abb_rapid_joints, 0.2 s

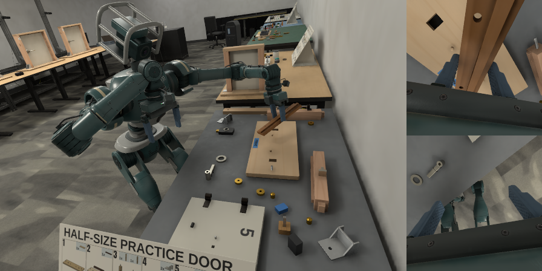R joints 96 42 -65 112 -74 115 -105, 382 -166 1015, 0 0 -100, 0 -100 0, 110. L joints 78 56 -69 88 78 -91 95, 538 346 874, 18 0 -98, 89 -42 16, 49. Torso joints 283. Base. Camera 1012 -588 1378, -64 60 -48, 73 66 -14
T_ROB_R: MoveAbsJ [95.9,41.6,-64.9,111.6,-74.0,114.9,-105.5], vmax, fine, tool0;
T_ROB_R: g_MoveTo 110.0;
T_ROB_L: MoveAbsJ [78.2,56.4,-69.4,88.0,78.0,-91.3,94.6], vmax, fine, tool0;
T_ROB_L: g_MoveTo 49.2;
Set_torso [282.7];
Set_base [0.0,0.0,0.0];

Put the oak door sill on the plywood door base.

T_ROB_R: MoveAbsJ [96.0,41.6,-64.9,111.6,-73.9,114.9,-105.4], vmax, fine, tool0;
T_ROB_L: MoveAbsJ [76.2,52.8,-66.9,82.6,80.5,-90.0,113.8], vmax, fine, tool0;
T_ROB_L: g_MoveTo 39.2;
